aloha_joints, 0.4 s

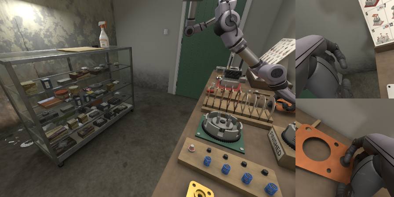R joints 3 18 46 10 -14 26, 404 -482 799, 6 9 -99, 88 -48 1, 24, tips 15 20 109, 23 74 110, 5 43 74, -11 40 66, -27 38 59. L joints -6 15 126 11 -83 9, 430 316 1120, 0 0 -100, -100 0 0, 10, tips 16 -29 108, 22 -64 110, 5 -44 74, -11 -40 66, -27 -38 59. Torso joints 695. Base. Camera -243 -1086 1143, -7 88 -46, 100 9 1
[-0.098, 0.253, 2.205, 0.189, -1.447, 0.153, 0.10, 0.016, -0.029, 0.108, 0.022, -0.064, 0.110, 0.005, -0.044, 0.074, -0.011, -0.040, 0.066, -0.027, -0.038, 0.059, 0.055, 0.312, 0.802, 0.179, -0.240, 0.461, 0.25, 0.015, 0.020, 0.109, 0.023, 0.074, 0.110, 0.005, 0.043, 0.074, -0.011, 0.040, 0.066, -0.027, 0.038, 0.059, 0.695, 0.000, 0.000, 0.000]

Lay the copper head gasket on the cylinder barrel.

[-0.098, 0.253, 2.205, 0.189, -1.447, 0.153, 0.10, 0.015, -0.028, 0.108, 0.023, -0.063, 0.109, 0.005, -0.044, 0.074, -0.011, -0.040, 0.066, -0.027, -0.038, 0.059, 0.055, 0.312, 0.802, 0.179, -0.241, 0.461, 0.15, 0.015, 0.025, 0.109, 0.022, 0.065, 0.110, 0.005, 0.043, 0.073, -0.011, 0.041, 0.066, -0.027, 0.038, 0.059, 0.695, 0.000, 0.000, 0.000]
